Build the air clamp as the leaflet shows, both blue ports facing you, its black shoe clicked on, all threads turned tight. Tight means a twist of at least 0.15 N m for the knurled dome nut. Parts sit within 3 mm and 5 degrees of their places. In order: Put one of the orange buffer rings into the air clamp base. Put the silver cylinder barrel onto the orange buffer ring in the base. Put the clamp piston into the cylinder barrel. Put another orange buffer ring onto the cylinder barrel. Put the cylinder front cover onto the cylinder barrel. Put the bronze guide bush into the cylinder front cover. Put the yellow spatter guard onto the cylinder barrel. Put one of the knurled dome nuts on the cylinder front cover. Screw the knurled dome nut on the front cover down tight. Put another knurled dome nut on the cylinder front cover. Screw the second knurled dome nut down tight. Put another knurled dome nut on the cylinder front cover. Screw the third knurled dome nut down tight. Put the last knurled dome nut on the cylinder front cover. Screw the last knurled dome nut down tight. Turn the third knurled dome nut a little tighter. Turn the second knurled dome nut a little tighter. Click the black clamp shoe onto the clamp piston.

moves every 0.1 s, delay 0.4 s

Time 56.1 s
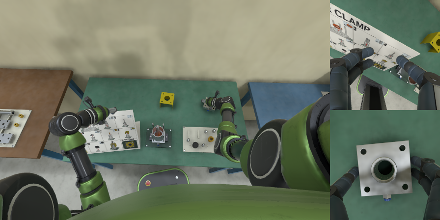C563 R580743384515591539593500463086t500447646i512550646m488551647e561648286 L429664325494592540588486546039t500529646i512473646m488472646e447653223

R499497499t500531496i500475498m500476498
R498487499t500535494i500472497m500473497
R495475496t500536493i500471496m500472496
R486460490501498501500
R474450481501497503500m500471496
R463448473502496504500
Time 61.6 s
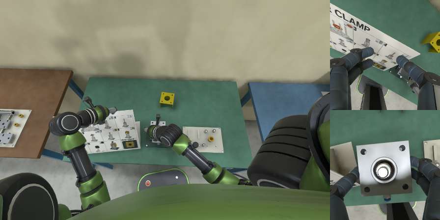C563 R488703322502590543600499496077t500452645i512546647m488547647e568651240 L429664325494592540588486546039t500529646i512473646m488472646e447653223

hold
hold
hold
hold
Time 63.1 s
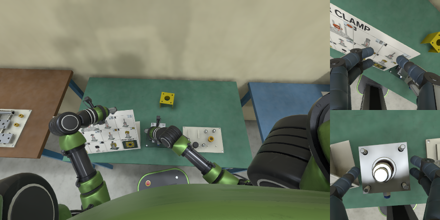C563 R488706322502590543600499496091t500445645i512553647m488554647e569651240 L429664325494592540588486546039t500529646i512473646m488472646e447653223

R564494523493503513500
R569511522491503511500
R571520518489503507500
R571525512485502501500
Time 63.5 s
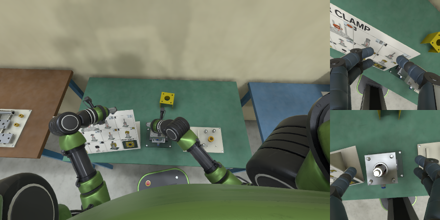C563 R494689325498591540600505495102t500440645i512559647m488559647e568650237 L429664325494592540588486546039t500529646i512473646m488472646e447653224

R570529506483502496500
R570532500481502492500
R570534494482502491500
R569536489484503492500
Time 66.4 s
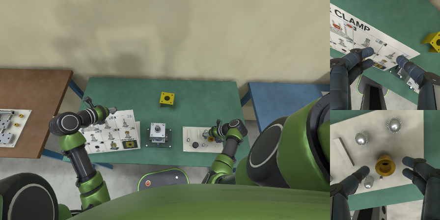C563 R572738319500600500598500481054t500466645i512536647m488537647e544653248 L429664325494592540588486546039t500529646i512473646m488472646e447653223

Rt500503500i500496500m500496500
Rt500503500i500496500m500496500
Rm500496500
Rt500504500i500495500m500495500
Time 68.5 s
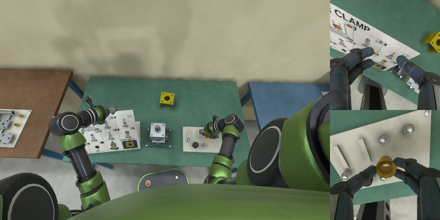C563 R562728323500600501598500482027t500478645i512523646m488522646e544653243 L429664325494592540588486546039t500529646i512473646m488472646e447653224

R439458509514500508500
R440457505515500509500
R440457501514501509500
R440456497512500507500
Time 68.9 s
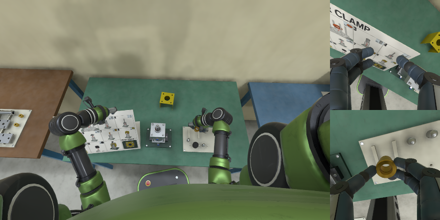C563 R544716330499600507598502483027t500478645i512523646m488522646e547652238 L429664325494592540588486546039t500529646i512473646m488472646e447653223

R440455494507500505500
R441455490501499501500
R442455487494498498500
R443455484487497494500
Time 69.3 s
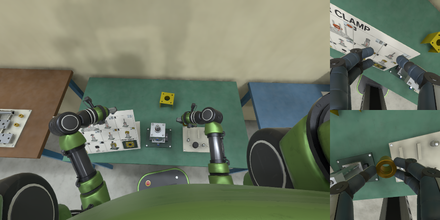C563 R525703333492597521598512484027t500478645i512523646m488522646e551651232 L429664325494592540588486546039t500529646i512473646m488472646e447653224

R445456483483497491500
R449460482481498490500
R460476485483499491500
R472493488487499493500
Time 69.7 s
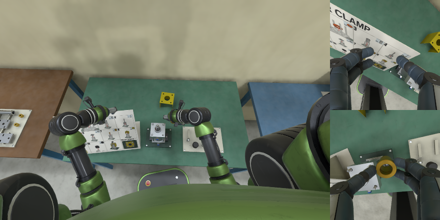C563 R507690331490596524598514485027t500478645i512523646m488522646e558651234 L429664326494592540588486546039t500529646i512473646m488472646e447653224

R485503493
hold
hold
hold
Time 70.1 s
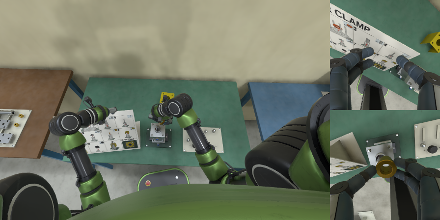C563 R491678325499600507599502486027t500478645i512523646m488522646e554654251 L429664325494592540588486546039t500529646i512473646m488472646e447653223

R500499499
hold
R499500499
R499506498
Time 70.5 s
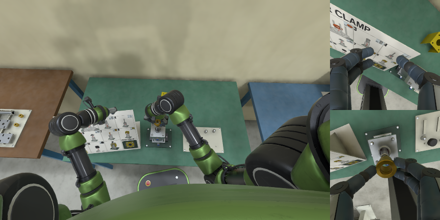C563 R488679323502600500599498487027t500478645i512523646m488522646e551654256 L429664325494592540588486546039t500529646i512473646m488472646e447653223

R499513498501500500500
R499518498
R500519498
R500517499501500500500
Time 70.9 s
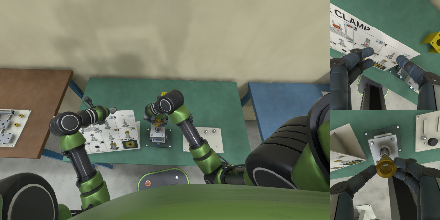C563 R488679323502600500599498487027t500478645i512523646m488522646e551654256 L429664325494592540588486546039t500529646i512473646m488472646e447653223

R501516499
R500518499
R501521499
R500525499
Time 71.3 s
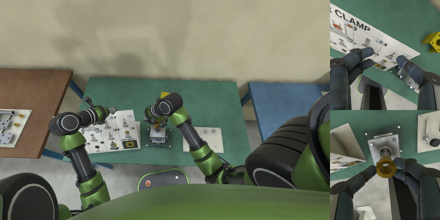C563 R487684323502600500599498487027t500478645i512523646m488522646e552654254 L429664325494592540588486546039t500529646i512473646m488472646e447653223

R501525498
R500523498
R500518499
R500516499
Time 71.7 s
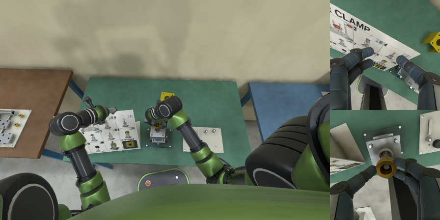C563 R487689323502600501599498487027t500478645i512523646m488522646e553654253 L429664325494592540588486546039t500529646i512473646m488472646e447653223

R501515499
R501515499
R501514499
R500511499
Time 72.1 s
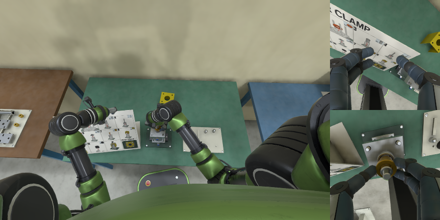C563 R487697323502600501599498487027t500478645i512523646m488522646e554654252 L429664325494592540588486546039t500529646i512473646m488472646e447653223

hold
hold
hold
hold
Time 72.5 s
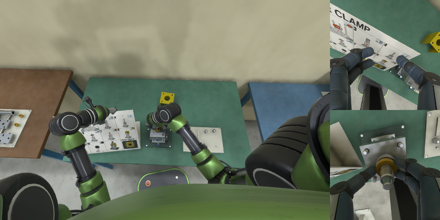C563 R487702323502600501599498487027t500478645i512523646m488522646e554654251 L429664325494592540588486546039t500529646i512473646m488472646e447653223

Rt500506498i500493498m500494498
Rt500502500i500498500m500498500
Rt500499500i500501500m500501500
R501500499t500498500i500502500m500502500
R501490499t500497500i500503500m500503500
R501475500t500496500i500504500m500504500
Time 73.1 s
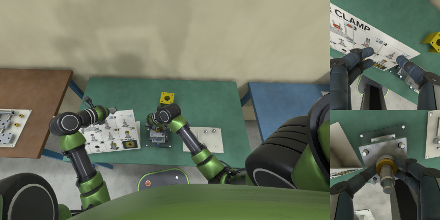C563 R487703323502600501599498487027t500478644i512523646m488522646e554654251 L429664325494592540588486546039t500529646i512473646m488472646e447653224

R501456504502500502500t500487500i500511500m500512500
R503443510506500504500t500480500i500519500m500519500
R506448520511501508500t500475500i500524500m500525500
R510460530515501511500t500473500i500527500m500527500
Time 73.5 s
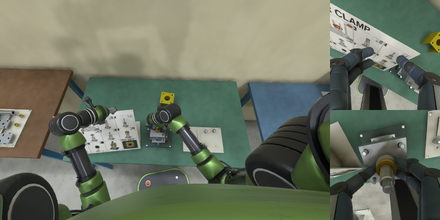C563 R487702323502600501599498487033t500475645i512526646m488525646e554654251 L429664325494592540588486546039t500529646i512473646m488472646e447653223

R512477539519502514500t500480500m500520500
R514489546520503514500
R515500554520504513500
R516509561519505511500
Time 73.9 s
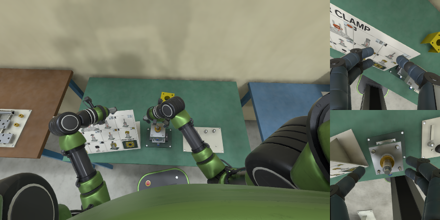C563 R488687327497600508599504486078t500452645i512548647m488547647e554654252 L429664325494592540588486546039t500529646i512473646m488472646e447653223

R516519565515504506500
R516526567511504501500
R516533566507503496500
R515539563505502492500
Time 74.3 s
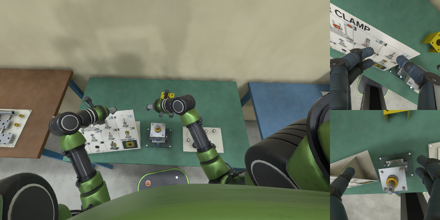C563 R491683342483595527597521486109t500436645i512562647m488562647e554654249 L429664325494592540588486546039t500529646i512473646m488472646e447653224

R513544559503502488500
R512548556503501485500
R511551553502501483500
R510552549502501483500
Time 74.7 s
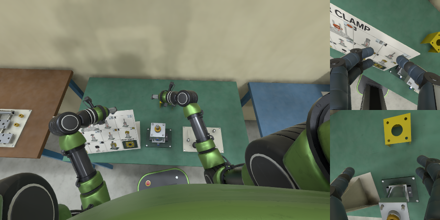C563 R496691363483591538596524485109t500436645i512562647m488563647e550654256 L429664325494592540588486546039t500529646i512473646m488472646e447653223

R507548537501501486500
R505541523
R502528511500500495500
hold
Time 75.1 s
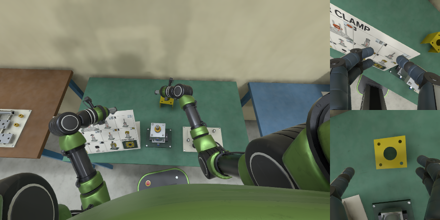C563 R500706381497591541598510484109t500436645i512562647m488563647e545653271 L429664325494592540588486546039t500529646i512473646m488472646e447653223

hold
hold
hold
hold
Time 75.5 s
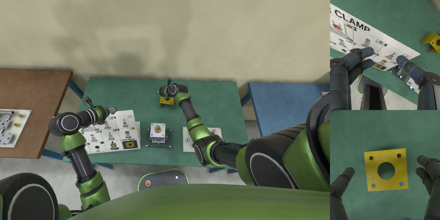C563 R502719389506591541599500484109t500436645i512562647m488563647e542650282 L429664325494592540588486546039t500529646i512473646m488472646e447653223

R501507500
R501515500
R501522500
R501526499
R501524499501500500500
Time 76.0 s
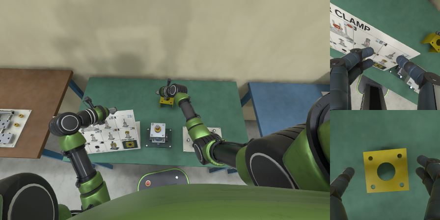C563 R502719389507591541599500484109t500436645i512562647m488563647e541650283 L429664325494592540588486546039t500529646i512473646m488472646e447653223

R501521498
R501513499
hold
hold
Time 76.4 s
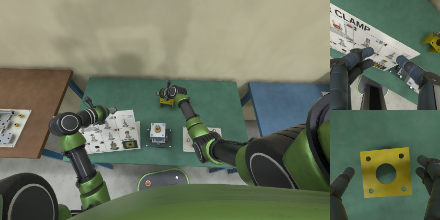C563 R502725389507591541599500484109t500436645i512562647m488563647e541649285 L429664325494592540588486546039t500529646i512473646m488472646e447653223

hold
R500500499
hold
Rt500505500i500496500m500496500
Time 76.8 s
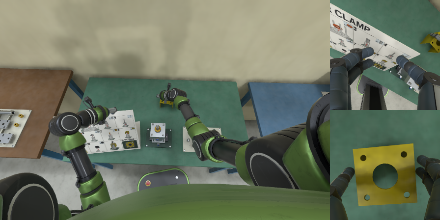C563 R502730389507591542599500484109t500436645i512562647m488563647e540649286 L429664325494592540588486546039t500529646i512473646m488472646e447653223

Rt500506500i500495500
Rt500506500i500495500m500496500
Rt500506500i500495500m500496500
Rt500506500i500495500m500495500
Rt500506500i500495500m500495500
Rt500506500i500495500m500495500
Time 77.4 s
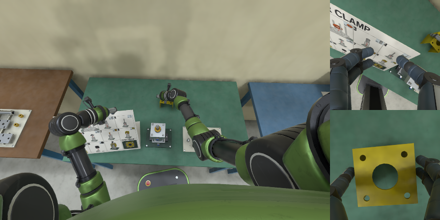C563 R502731389507590542599500484102t500440645i512559647m488560647e540649286 L429664325494592540588486546039t500529646i512473646m488472646e447653223

Rt500501500i500495500m500495500
Ri500499500m500499500
Rt500514500i500490500m500491500
Rt500528498i500480500m500481500
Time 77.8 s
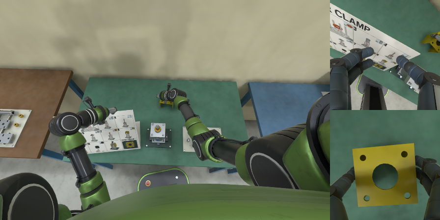C563 R502731389507590542599500484091t500446645i512554647m488555647e540649286 L429664325494592540588486546039t500529646i512473646m488472646e447653223

Rt500538494i500472498m500473498
R500497500m500473498
R498486502500500502500t500537494i500470498m500471498
R494473506501499505500m500470498
R486463514502498512500
R479459520503498517500
R477463522503498518500
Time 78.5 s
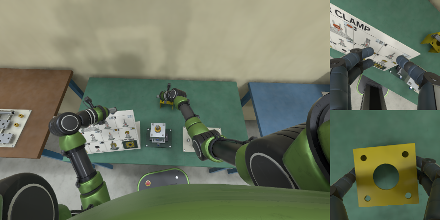C563 R502731389507591542599500484085t500450645i512552646m488552646e540649286 L429664325494592540588486546039t500529646i512473646m488472646e447653223

R480469520503498516500
R486480513501498511500
R493488507501499507500
hold
